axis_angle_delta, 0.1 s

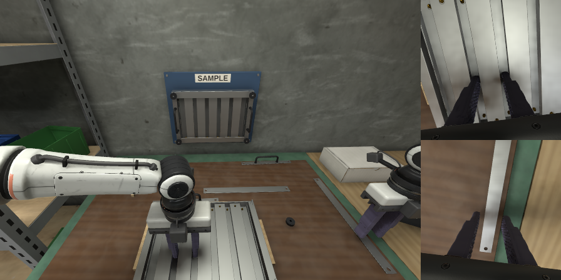R 292 -521 49, -1 0 -100, -24 -97 0, 40. L 390 -24 35, 0 1 -100, -24 -97 -1, 40. Base. Camera 157 -25 507, 82 -24 -52, -28 -96 0

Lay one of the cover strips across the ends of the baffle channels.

right position: 0.1 0.0 -1.8; rotation: -0.21 -0.66 -0.72 0.7
left position: 0.0 0.0 0.1; rotation: -0.16 -0.96 0.22 0.1; gripper: 4.9
base: 0.0 0.0 0.0
